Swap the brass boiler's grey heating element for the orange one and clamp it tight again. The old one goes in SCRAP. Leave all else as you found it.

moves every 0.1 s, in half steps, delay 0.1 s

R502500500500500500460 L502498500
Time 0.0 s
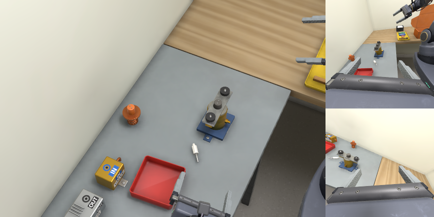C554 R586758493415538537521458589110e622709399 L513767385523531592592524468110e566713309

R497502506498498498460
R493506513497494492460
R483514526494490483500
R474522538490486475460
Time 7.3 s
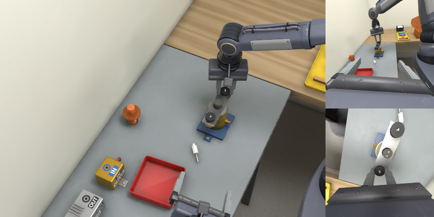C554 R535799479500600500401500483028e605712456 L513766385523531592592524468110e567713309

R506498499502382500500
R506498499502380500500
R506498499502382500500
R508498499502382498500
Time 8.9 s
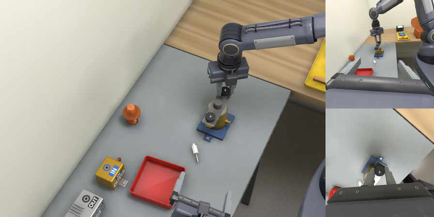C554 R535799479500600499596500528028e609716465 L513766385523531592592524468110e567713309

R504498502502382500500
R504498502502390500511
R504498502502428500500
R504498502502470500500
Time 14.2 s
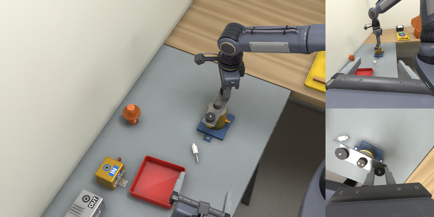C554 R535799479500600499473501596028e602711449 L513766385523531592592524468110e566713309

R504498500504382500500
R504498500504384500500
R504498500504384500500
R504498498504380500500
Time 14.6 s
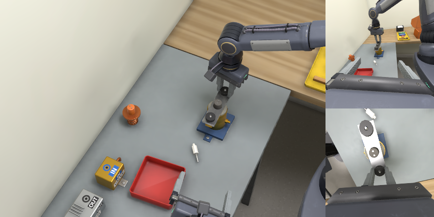C554 R535799479500600499416500554028e604711452 L513766385524531592592524468110e567713309

R504498498502382500500
R504498498502382500500
R506498499502384500500
R506498499502382500500
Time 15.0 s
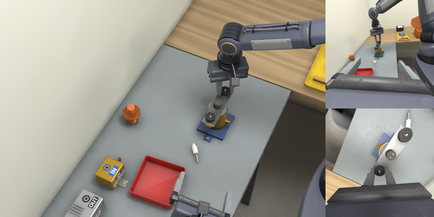C554 R535799479500600500407500463028e605712456 L513766385523531592592524468110e567713309

R506498499502380500500
R506498499502380498500
R508498499502384498500
R508498499502382498500
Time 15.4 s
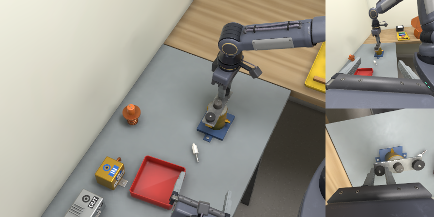C554 R535799479499600500456499410028e606713458 L513766385523531592592524468110e567713309

R508498501502382498500
R506498501502384498500
R506498501504382498500
R506498501504382498500
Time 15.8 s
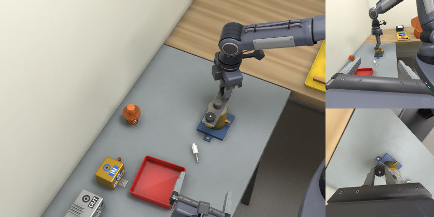C554 R535799479500600499547499412027e608714462 L513766385523531592592524468110e567713309

R506498501504384500500
R506498501506382501500
R506498501506382501500
R506498501504382500500
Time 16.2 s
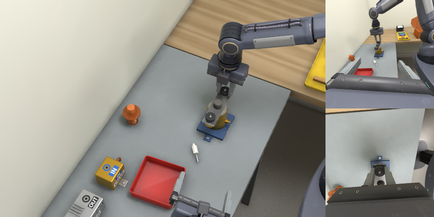C554 R535799479500600499597499475027e608715464 L513766385524531592592524468110e567713309

R504498500504380500500
R504498500504382500500
R504498500504384502500
R504498500504384500500
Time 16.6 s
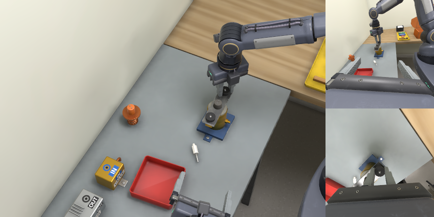C554 R535799479501600499583500556027e609716466 L513766385523531592592524468110e567713309

R504500500502392500512
R504500500502428500500
R504500500502470500500
hold
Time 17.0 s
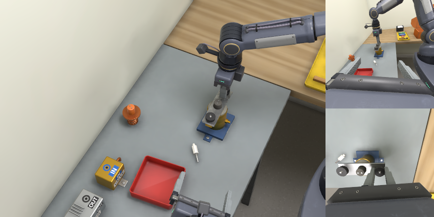C554 R535799479500600500535500594027e610717468 L513766385523531592592524468110e567713309

hold
R502498498
hold
hold
R502498500500548500500 L501504506494502501460
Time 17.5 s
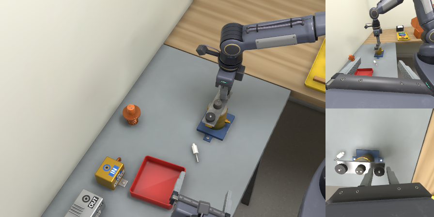C554 R536799479500600500534500594039e610717468 L513766385524531592592524468110e566713309

R502498500498594502500 L501508514487502505460
R500498498498614502500 L501514526477504508460
R502500498498616500500 L501520534467506509500
R502500500498616500500 L498524540463508510460
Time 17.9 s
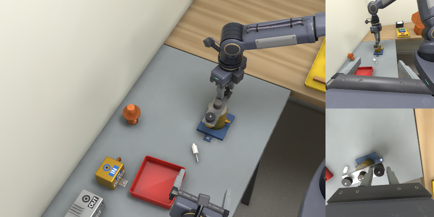C554 R536799479500600500583500556039e609716466 L513769389524543587590523463099e566712312

R502498500498618502500 L496524540461508512460
R502498500500616502500 L496522538463508512469
R502498498498616500500 L498522538462508514500
R502500498498618500500 L496522538462508514500
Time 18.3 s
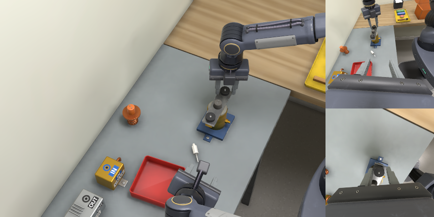C554 R536799479500600500597500476039e609715463 L512774397525567570586519452046e562712319

R502498500498618500500 L496520538462508514500
R502498498498618500500 L496520538464508515500
R502498498498618502500 L496520538464508517500
R502498498500616502500 L496520536464508517500
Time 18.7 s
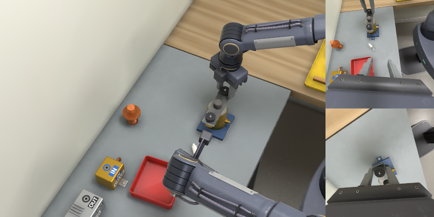C554 R536799479500600500556500417039e608714462 L511778404521583551582514444046e560713327

R502498498498618500500 L496520536464508517500
R500500498498618500500 L494520536464508517500
R500500500498618500500 L494518536464508519500
R502498498498618502500 L494518536464508519500
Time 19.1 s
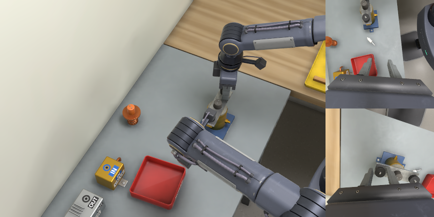C554 R536799479500600500476500403039e607713459 L510782412513595527577508436046e557715341

R502498498498618502500 L495516534466508517500
R502498498498616500500 L495512526475506514500
R500498498498618500500 L496506516483504510500
R500498498500616500500 L499502506
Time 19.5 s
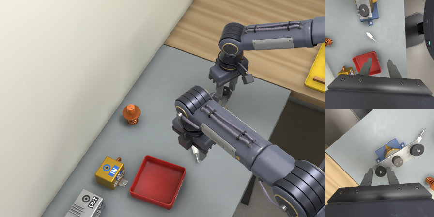C554 R536799479500600500407500462039e606712456 L509786420502600502572500431046e558719359

R502498498500618500500 L500500500498500502500
R502498498498618502500
R502498498498616502500
R502498498498618500500 L502498498
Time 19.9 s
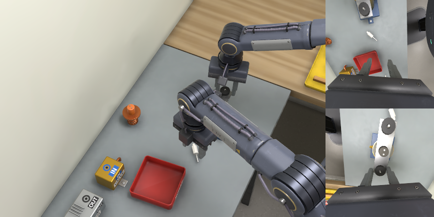C554 R536799479500600500410500543039e604711453 L508786420500600500572500431046e558720360

R500498498498618500500
R500498498500616500500
R502498498500616500500e485496472
R502498498500616502500
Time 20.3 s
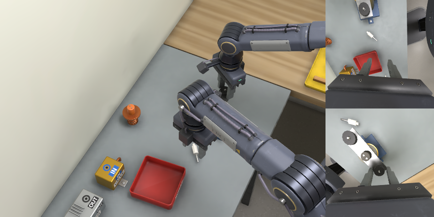C554 R536799479500600500472500596039e602711448 L508786420500600500572500431046e558719360

R502500498500612502500
R502500498500572500500e484500476
R500498498500528500500
hold
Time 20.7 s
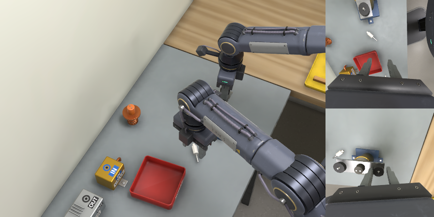C554 R536799479500600500534500594039e600710444 L508786420500600500572500431046e558719360

R502498498500500500461
hold
hold
hold
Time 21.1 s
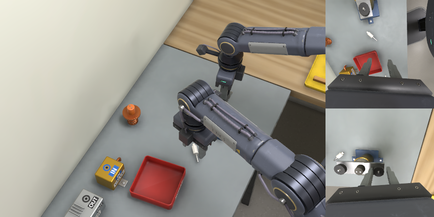C554 R535799479500600500534500594027e600710444 L508786420500600500572500431046e558719359

hold
hold
L502498498500508500500
R504492502 L502500498500544500500
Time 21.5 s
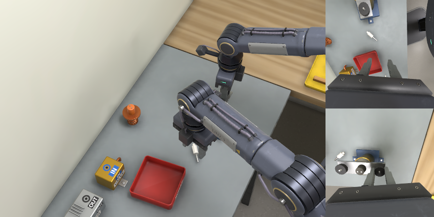C554 R535799479500600500534500594027e600710444 L508786420500600500571500429046e557719359

R504488502500492500500e497500492 L502500498500584500500
R504488502502454500500e498500496 L502498498500604500500
R504488502502412500500 L502496498500610500500
R504488502502386500500 L502498498500612500500
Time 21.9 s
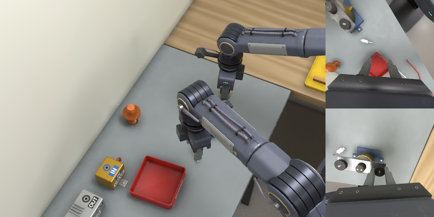C554 R535799479500600499505501600027e600710444 L508786420500600500512500401046e554720357

R504488502502380500500 L502500498500612500500
R504486502504380500500 L504500498500610500500
R504486500504382500500 L502498498500610500500
R504486500504380500500 L502498496500612500500
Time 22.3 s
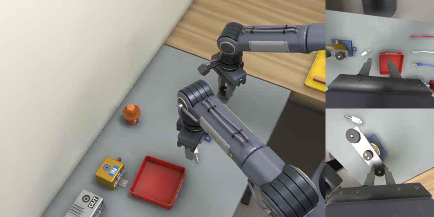C554 R535799479500600499429501571027e602711449 L508786420500600500438500422046e551722354

R504488500504380500500 L502498496502612500500
R504488500504382502500 L502500496502610500500
R504488498504378502500 L502498498500612500500
R504488498504380502500 L502498498500610500500
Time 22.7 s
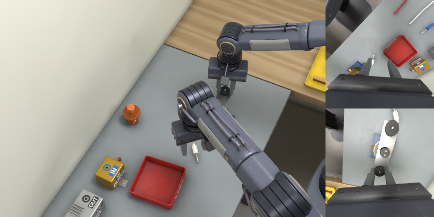C554 R535799479501600499400501494027e604712453 L508786420500600500401500489046e547723352

R506488499504380502500 L502498498500612500500
R506488499504380500500 L502500496500612500500
R506488499504380500500 L502500496500612502500
R506488499502382500500 L502498498500610500500
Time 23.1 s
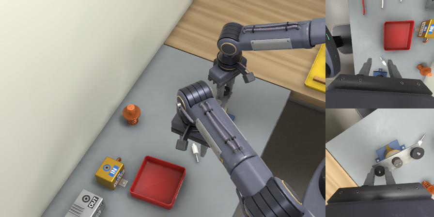C554 R535799479500600499430500428027e605712455 L508786420500600500417500556046e544725350

R506488499502382500500 L502498498500610500500
R508488501504382500500 L502498498500610500500
R508488501504380500500 L504498496502612500500
R508488501504382500500 L502498496502610500500
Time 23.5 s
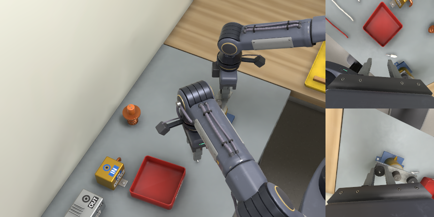C554 R535799479500600499506499400027e607713458 L508786420500600500482500598046e541728349

R508488501504382498500 L502500496500608500500
R508488501506382501500 L502500498500610500500
R508488503506382501500 L502498498500604500500e478522498
R506488503506380501500 L502496498500568500500
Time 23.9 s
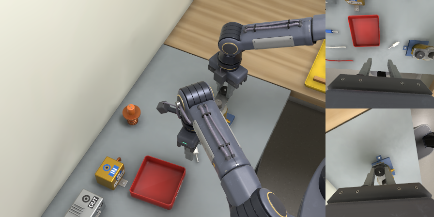C554 R535799479500600498584499446027e608714461 L508786420500600500563500577046e536731347

R506488503506380501500 L502498498500526500500
R506488503506382501500
R506488503506380501500
R506488503506382503500
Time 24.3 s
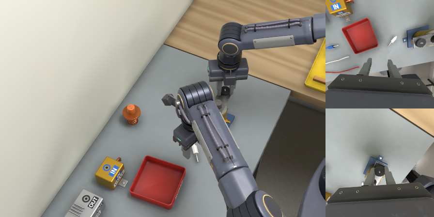C554 R535799479501600499596500526027e609715464 L508786420501600500572500569046e536732347

R504488502504380502500
R504488502504380502500
R504488502504388502500
R504488502504416502500
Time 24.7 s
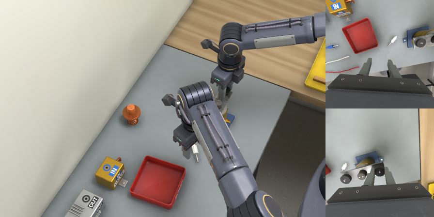C554 R535799479501600499555501584027e609716466 L508786420501600500572500570046e536732347

R502490500502448500500e508512525
R502490500502466500500e511528549
R502490498502472500500e515540568
R502490498502472500500e513550574
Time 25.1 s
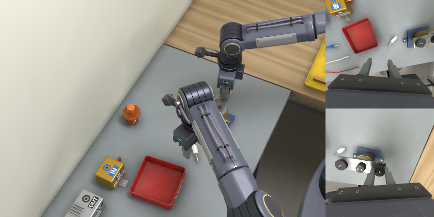C554 R536799479501600499518501598027e612721475 L508786420501600500572500570046e536732347

R502490498502472500500e509558573
R502490498502472500500e503566573
R500492496502472500500e497576574
R500498498500478500500e492574563
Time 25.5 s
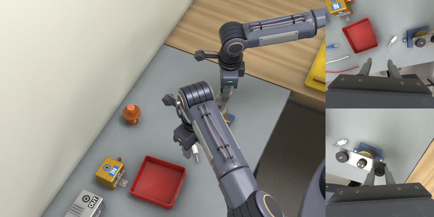C554 R536798479501600500499500600027e613734489 L508786420500600500572500570046e536732347

R500498498500488502500
hold
hold
hold
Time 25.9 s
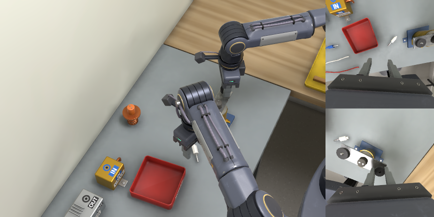C554 R536798479500600500493500600027e613739494 L508786420500600500572500570046e536732347

hold
hold
R501498494 L502496496
L505496494
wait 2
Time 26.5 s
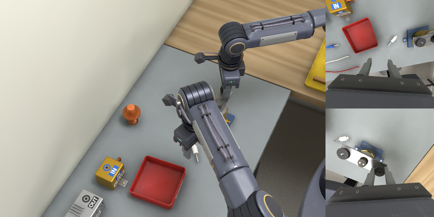C554 R536798479500600500494500600027e613739493 L509786420500600500572500570046e536732347

hold
R502484496e496506502
R502472496e496504502
R506460497500506500500
R514458497500512500500
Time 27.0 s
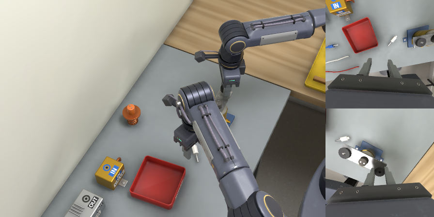C554 R536796479500600500493500600027e613739494 L509786420501600500572500570046e536732347

R526472501500522500500
R538488504500532500500
R546500505498538500500
R548502503498540500500 L502498500
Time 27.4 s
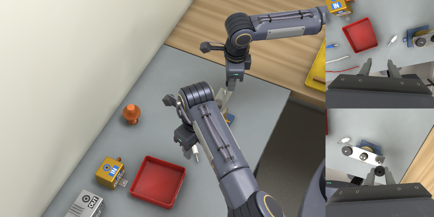C554 R541790479500600500512500599027e620733490 L509786420501600500572500570046e536732346

R548504503500542500500 L507498511500502500500
R546504503500540498500 L513498527500506502500
R548504505500540498500 L523496553500512502500
R548504505500540500500e544474466 L531494575502514500500
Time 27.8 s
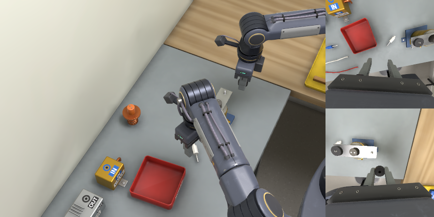C554 R551791480500600500540500592027e630726484 L510786424500600499574500567046e536733352

R546508505500540500500 L538494586502516500500
R542516502500536500500 L539494590500518500500
R534534501500528500500 L539494590500518500500
R526556501500522500500 L536494584500516500500
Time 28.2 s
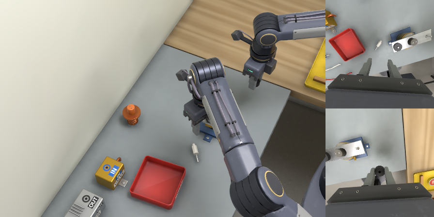C554 R560794482500600500563500577027e637722476 L518785442500600499581500558046e541739371

R516582500500514500500 L528496565502512500500
R508598499 L518498540502508500500
R502604496 L508498517
R500592498500500502500
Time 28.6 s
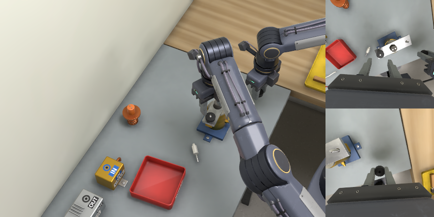C554 R563809482501600500570500572027e636725481 L522784454501600500586499552046e546744382

R500564496
R502536496500500500519
R502512498
L502498498
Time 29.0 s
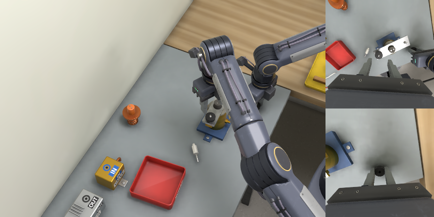C554 R563824482500600500570500572027e632731488 L523784455501600500586500551046e547744382

hold
hold
hold
hold
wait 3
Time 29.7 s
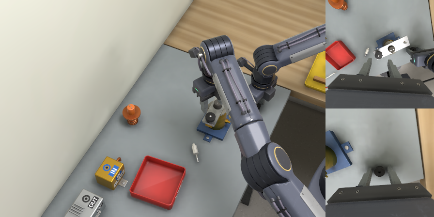C554 R563824482500600500570500572046e632731488 L523784455501600500586499551046e547744383

hold
R502498500
hold
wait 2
R500478496e508496497 L500514496500508502500
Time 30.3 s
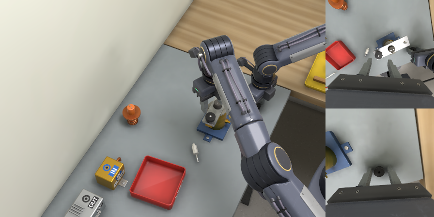C554 R563824482500600500570500572046e632731488 L523784455501600500586499551046e547744383

R500456498 L500532496500516502500
R499438508500502500500 L500546496500522500500
R496434520500504500500 L498552496500526498500e461532488
R495430534500506500500 L500552496500526500500e447558491
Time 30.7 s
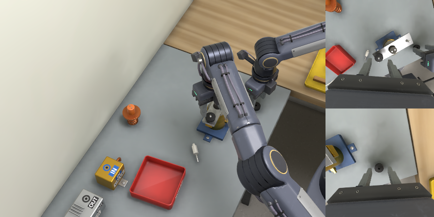C554 R562814484500600500571500571046e635727484 L523793455500600499592500539046e542747380

R489430551500508500500 L500542498500520500500e450570495
R486428565500508500500 L500526498502514500500e464560500
R485428571502510500500 L500510498e482534502
R485430569502510500500
